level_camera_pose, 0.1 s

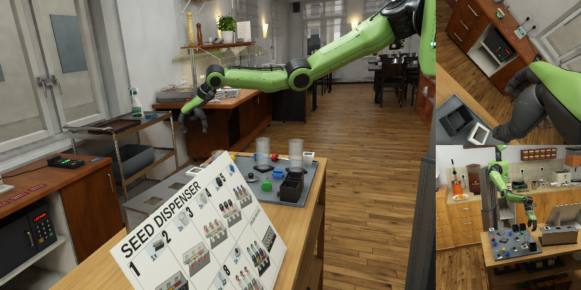R -112 293 1126, 5 98 18, -96 0 26, 62, tips 15 8 124, 24 85 125, 6 85 125, -10 40 66. Base. Camera 519, -2 30 95, 100 8 0
R472573531505598518404500526062t500500500i500500500m500500500r500500500 B500500500

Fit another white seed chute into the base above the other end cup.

R472573531505598518403500526062 B500500462
